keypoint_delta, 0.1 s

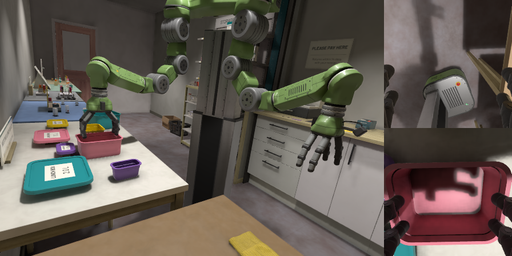R -354 266 827, 0 100 0, 79 0 61, 106, tips 18 -61 147, 18 61 147, -18 61 147, -18 -60 147. L 423 222 608, 0 100 1, -86 0 -51, 126, tips 18 74 147, 18 -74 147, -18 -74 147, -18 74 147. Base. Camera 357, 3 24 97, 99 -10 0

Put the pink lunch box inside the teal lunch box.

R500517501495500496502501502t500500500i500500500m500500500r500500500 L500500501500499499500500499 B500500500
